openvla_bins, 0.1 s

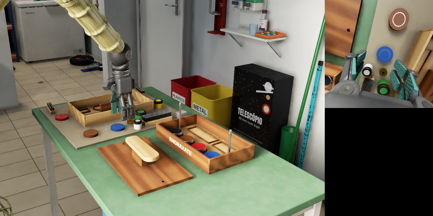R -153 18 1446, 0 93 36, -54 -30 79, 74. Camera 633, 0 -93 -37

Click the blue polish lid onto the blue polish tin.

124 132 131 128 128 128 169
